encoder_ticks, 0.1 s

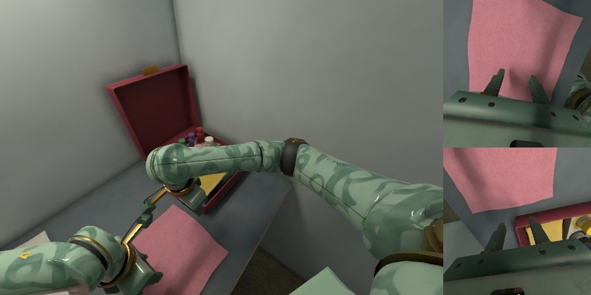R joints 71 20 -76 108 113 -137 16, 419 -69 106, 7 -12 -99, 89 46 1, 49. L joints 85 34 -107 131 82 -82 63, 331 74 66, 10 -19 -98, -89 -46 0, 52. Torso joints 318. Camera 150 -36 564, 68 -32 -66, -43 -90 0
2855,2280,1180,3282,3338,493,2227,49,3021,2440,832,3540,2976,1111,2770,52,318

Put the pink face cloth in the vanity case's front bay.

2841,2258,1165,3279,3319,503,2242,49,3013,2472,825,3564,2954,1116,2765,52,318
